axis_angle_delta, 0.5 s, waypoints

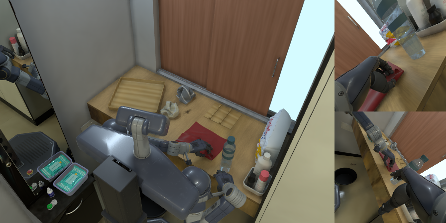R 288 -234 933, 15 14 -98, 71 67 20, 96, tips 15 -12 123, 21 106 124, 4 106 125, -13 107 122, -28 104 102. L 491 -43 825, 38 -23 -90, -77 45 -44, 17, tips 16 -34 123, 21 -64 124, 4 -67 124, -13 -65 122, -28 -68 110. Base. Camera -453 -498 2235, 55 43 -72, 60 -80 -1

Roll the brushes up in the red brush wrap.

right position: 0.0 0.0 0.0
left position: 0.2 -0.3 0.6; gripper: 0.0; thumb: 0.1 -1.5 -0.4; index: -0.1 1.1 -0.2; middle: 0.0 0.8 -0.1; ring: 0.0 0.7 0.0; little: 0.0 0.6 0.0
base: 0.0 0.0 0.0
